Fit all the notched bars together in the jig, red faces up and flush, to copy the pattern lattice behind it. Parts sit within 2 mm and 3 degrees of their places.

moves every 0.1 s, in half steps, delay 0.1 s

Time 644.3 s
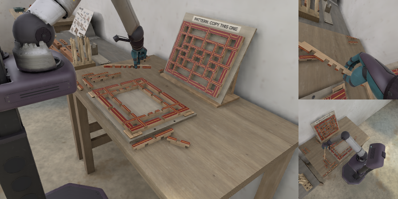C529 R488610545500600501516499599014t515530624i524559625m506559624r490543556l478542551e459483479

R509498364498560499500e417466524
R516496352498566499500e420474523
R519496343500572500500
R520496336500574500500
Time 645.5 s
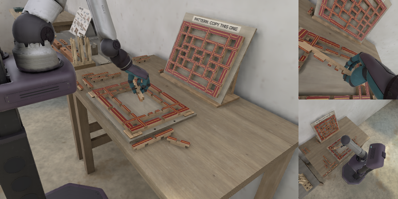C529 R494610470500600500597500524014t515530624i524559625m506559625r490543556l478542551e443478484

R514498335498574499500
R515498333498574499500
R515498333498574499500
R515498333500574500500
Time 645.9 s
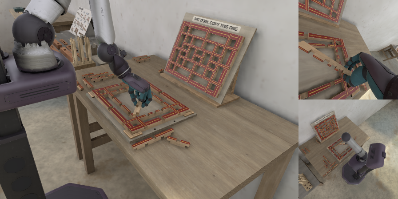C529 R497610439500600500597500476014t515530624i524559625m507559625r490543556l478542551e457480478

R514498335500574500500
R514498335500574500500
R513498337500572500500
R513498341498564499500
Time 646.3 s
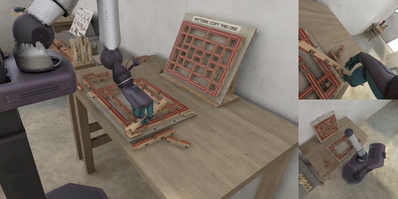C529 R500609412500600500578500437014t515530624i524559625m507559625r490543556l478542551e470481466

R513498357498552499500e556512426
R509498385e545508429
R506496418500514500500e529504441
R501498454e516500463
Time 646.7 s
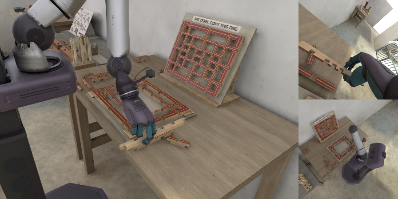C529 R502609389500600500558500418014t515530624i524559625m507559625r490543556l478542551e478482453

R500498479e506500485
Re502500497
R498498499498500499500
hold
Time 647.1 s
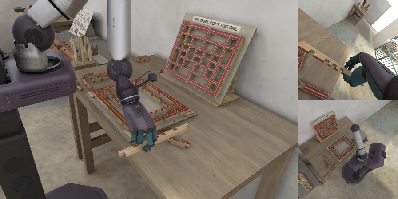C529 R502609385500600500557500418014t515530624i524559625m507559625r490543556l478542551e479482451

hold
hold
B493500500
Rt503523492i497486494m499488494 B481500501
